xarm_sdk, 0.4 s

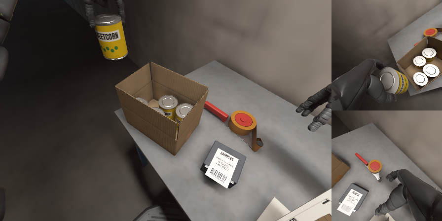R 361 -333 291, -24 38 -89, 81 -43 -41, 92, tips 15 -7 125, 23 100 126, 6 100 126, -10 40 65, -21 39 60. L 580 228 424, -11 9 -99, -77 62 14, 79, tips 15 -2 125, 23 -95 126, 6 -96 126, -10 -43 56, -22 -42 51. Base. Head 5 47. Camera 100 6 597, 64 6 -77, 9 -100 -1
right.set_servo_cartesian([360.7, -333.3, 291.3, -155.5, -11.8, 56.5])
right.set_gripper_position(813)
right.move_thumb(15.3, -6.6, 124.6)
right.move_index(23.5, 100.2, 125.5)
right.move_middle(5.8, 100.1, 125.5)
right.move_ring(-9.6, 40.3, 65.5)
right.move_little(-21.3, 39.0, 59.7)
left.set_servo_cartesian([579.7, 228.3, 424.3, 172.1, 0.1, -128.8])
left.set_gripper_position(698)
left.move_thumb(14.9, -1.9, 124.7)
left.move_index(23.4, -95.2, 125.7)
left.move_middle(6.3, -96.2, 125.5)
left.move_ring(-10.3, -42.9, 55.7)
left.move_little(-22.0, -41.5, 50.9)
base.move(0.0, 0.0, 0.0)
head.move(5.1, 47.0)

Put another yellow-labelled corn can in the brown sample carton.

right.set_servo_cartesian([318.7, -458.3, 287.8, -153.4, -10.3, 42.2])
right.set_gripper_position(814)
right.move_thumb(14.9, -6.1, 124.2)
right.move_index(23.3, 99.6, 125.6)
right.move_middle(5.5, 99.8, 125.5)
right.move_ring(-9.7, 40.4, 65.0)
right.move_little(-20.7, 39.6, 59.0)
left.set_servo_cartesian([553.7, 188.4, 427.6, 172.0, 0.1, -134.9])
left.set_gripper_position(567)
left.move_thumb(16.9, -32.9, 122.6)
left.move_index(21.4, -75.4, 126.6)
left.move_middle(6.5, -81.3, 124.5)
left.move_ring(-10.7, -42.4, 56.0)
left.move_little(-21.6, -41.5, 50.9)
